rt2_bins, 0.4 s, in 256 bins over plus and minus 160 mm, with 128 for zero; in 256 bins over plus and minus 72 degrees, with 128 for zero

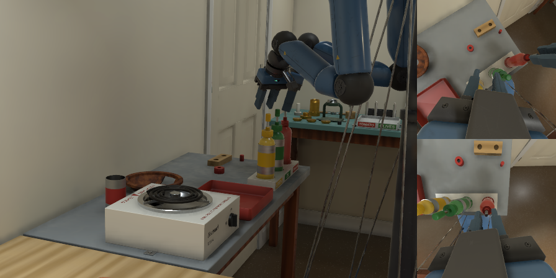R 370 -85 224, 24 11 -96, 41 -91 0, 24. L 368 73 253, 42 -24 -88, -50 -86 -1, 32. Base. Camera -582 1660 521, 58 -79 -21, -80 -60 2

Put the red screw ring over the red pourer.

0 113 80 150 128 128 108 191 172 137 77 134 135 102 128 128 128 128
